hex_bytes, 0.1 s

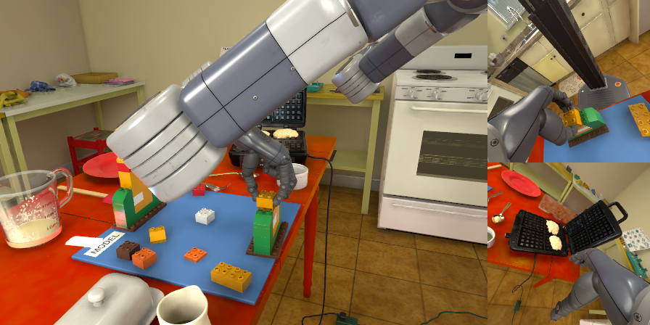R 357 174 1101, 0 100 0, -78 -1 63, 96, tips 15 -12 123, 21 106 124, 4 106 125, -13 107 122, -28 104 102. L 39 298 600, 0 100 0, -98 0 19, 25, tips 13 -25 124, 26 -63 125, 8 -66 125, -10 -43 56, -22 -42 51. Base. Camera 414, -1 35 94, 100 2 0

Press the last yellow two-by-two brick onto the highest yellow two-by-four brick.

8008008008008008000008008008008008008008008008008008008008008008007FB805822800800800E60800800800800800800800800800800800800800800800800800800
